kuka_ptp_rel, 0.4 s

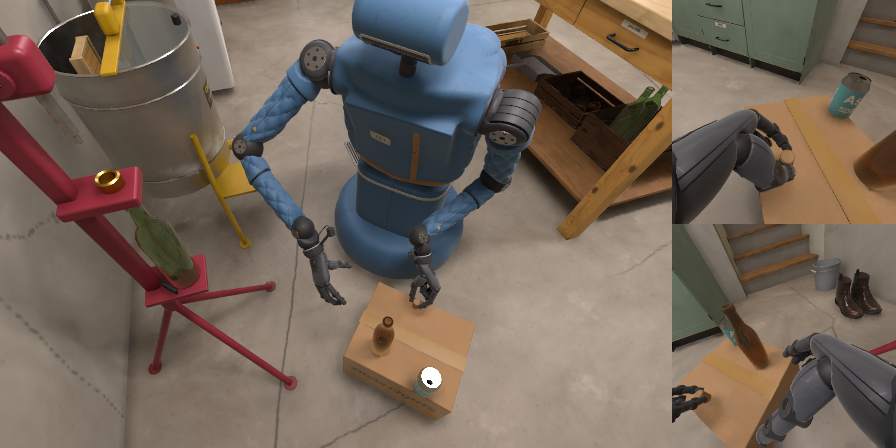R joints 73 35 -94 95 -149 20 -90, 536 -3 360, -32 65 -69, 95 24 -21, 96, tips 17 -13 122, 29 106 123, 6 107 125, -18 107 121. L joints 0 10 -28 100 -51 -65 154, 440 220 268, 62 -17 -77, -4 -98 19, 6, tips 16 -32 123, 25 -64 124, 6 -45 63, -13 -42 56. Torso joints 10. Camera 978 211 1353, -52 -28 -81, -47 88 -1

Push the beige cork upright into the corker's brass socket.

L: PTP_REL {A1 4.25, A2 -3.40, A3 -5.33, A4 -6.12, A5 -3.29, A6 2.20, A7 -1.63}
L: GRIP(0.0)
